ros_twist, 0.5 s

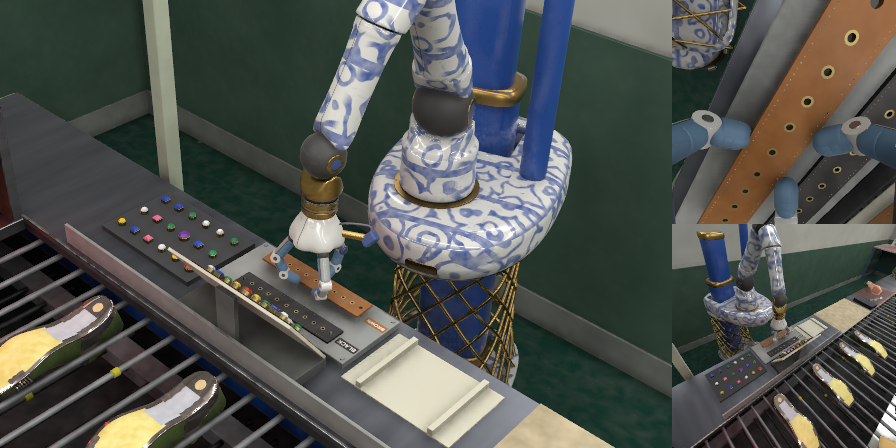R 380 -102 18, 8 -3 -100, 95 -30 8, 45, tips 0 -34 134, 25 16 132, -24 16 132. Base. Camera 1563 471 1068, -75 -34 -57, -42 91 2

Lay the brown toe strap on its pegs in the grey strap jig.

twist: {linear: {x: -0.004, y: -0.005, z: -0.005}, angular: {x: 0.00, y: 0.00, z: 0.00}}
gripper: {position: 0.031}
thumb: {thumb_x: 0.000, thumb_y: 0.000, thumb_z: 0.000}
index: {index_x: -0.001, index_y: -0.003, index_z: -0.002}
middle: {middle_x: 0.000, middle_y: 0.000, middle_z: 0.000}
cmd_vel: {linear: {x: 0.000, y: 0.000}, angular: {z: 0.000}}
